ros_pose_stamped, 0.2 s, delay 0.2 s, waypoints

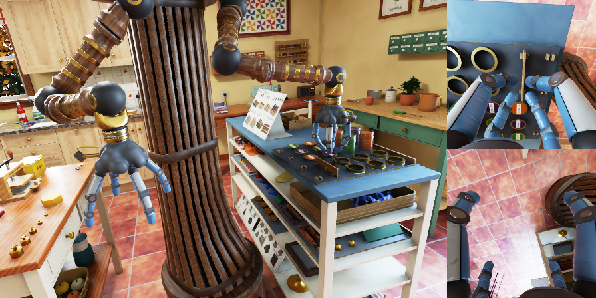R 376 -508 154, 0 0 -100, 0 100 0, 195, tips 0 -110 179, 109 0 179, 0 109 179, -109 0 179. L 556 265 119, -1 0 -100, 32 -95 0, 30, tips 0 24 178, 24 0 179, 0 -25 179, -25 0 179. Base. Camera 1030 -733 505, -71 62 -33, 68 73 -9
right_pose: {position: {x: 0.3760, y: -0.5084, z: 0.1538}, orientation: {x: 0.000, y: -1.000, z: -0.001, w: 0.001}}
right_gripper: {position: 0.1954}
right_thumb: {thumb_x: 0.0000, thumb_y: -0.1096, thumb_z: 0.1789}
right_index: {index_x: 0.1094, index_y: 0.0000, index_z: 0.1790}
right_middle: {middle_x: 0.0000, middle_y: 0.1094, middle_z: 0.1790}
right_ring: {ring_x: -0.1094, ring_y: 0.0000, ring_z: 0.1790}
left_pose: {position: {x: 0.5560, y: 0.2652, z: 0.1187}, orientation: {x: -0.987, y: -0.160, z: 0.003, w: 0.002}}
left_gripper: {position: 0.0295}
left_thumb: {thumb_x: 0.0000, thumb_y: 0.0244, thumb_z: 0.1783}
left_index: {index_x: 0.0243, index_y: -0.0002, index_z: 0.1791}
left_middle: {middle_x: 0.0000, middle_y: -0.0247, middle_z: 0.1790}
left_ring: {ring_x: -0.0246, ring_y: 0.0000, ring_z: 0.1788}
base: {forward: 0.0000, left: 0.0000, turn_left: 0.000}

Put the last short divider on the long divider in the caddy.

right_pose: {position: {x: 0.3761, y: -0.5074, z: 0.1543}, orientation: {x: 0.000, y: -1.000, z: -0.001, w: 0.001}}
left_pose: {position: {x: 0.5695, y: 0.2455, z: 0.0961}, orientation: {x: -0.990, y: -0.142, z: 0.001, w: 0.002}}
left_thumb: {thumb_x: 0.0000, thumb_y: 0.0240, thumb_z: 0.1783}
left_index: {index_x: 0.0244, index_y: -0.0001, index_z: 0.1791}
left_middle: {middle_x: 0.0002, middle_y: -0.0253, middle_z: 0.1790}
left_ring: {ring_x: -0.0242, ring_y: -0.0003, ring_z: 0.1790}
base: {forward: 0.0004, left: -0.0004, turn_left: -0.001}
